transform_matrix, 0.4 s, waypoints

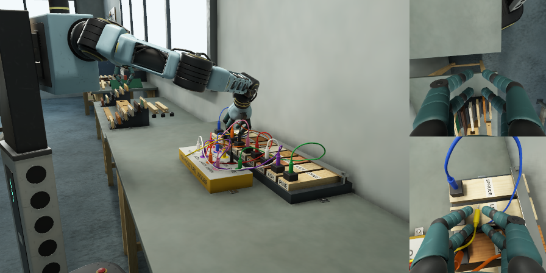R 581 -257 84, 24 48 -84, 89 -45 0, 14, tips 19 -15 131, 19 15 131, -19 15 131, -19 -15 131. L 443 365 228, -4 -8 -100, -91 42 0, 14, tips 19 15 131, 19 -15 131, -19 -15 131, -19 15 131. Base. Camera -336 -1176 419, 61 74 -27, 77 -64 -2
right matrix: 0.379 0.893 0.244 0.581 0.755 -0.451 0.477 -0.257 0.535 0.003 -0.845 0.084; gripper: 0.014; thumb: 0.019 -0.015 0.131; index: 0.019 0.015 0.131; middle: -0.019 0.015 0.131; ring: -0.019 -0.015 0.131
left matrix: -0.419 -0.907 -0.038 0.443 -0.904 0.421 -0.079 0.365 0.087 0.001 -0.996 0.228; gripper: 0.014; thumb: 0.019 0.015 0.131; index: 0.019 -0.015 0.131; middle: -0.019 -0.015 0.131; ring: -0.019 0.015 0.131
base: 0.000 0.000 0.000

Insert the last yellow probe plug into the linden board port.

right matrix: 0.118 0.991 0.057 0.580 0.876 -0.131 0.465 -0.249 0.469 -0.005 -0.883 0.082; thumb: 0.019 -0.015 0.132; middle: -0.019 0.015 0.132
left matrix: -0.419 -0.907 -0.038 0.443 -0.904 0.421 -0.079 0.365 0.088 0.001 -0.996 0.227; gripper: 0.013; thumb: 0.019 0.015 0.132
